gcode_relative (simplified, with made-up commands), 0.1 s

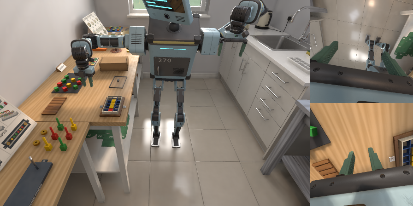R 398 -531 95, -2 0 -100, 5 100 0, 34. L 332 320 299, 0 0 -100, 0 -100 0, 110. Base. Camera 1331 -51 675, -80 -5 -60, -6 100 1

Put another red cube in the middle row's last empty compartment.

T1 G91 G1 X-8.7 Y-20.7 Z0.0 A0.3 B0.0 C-0.5 S34.3
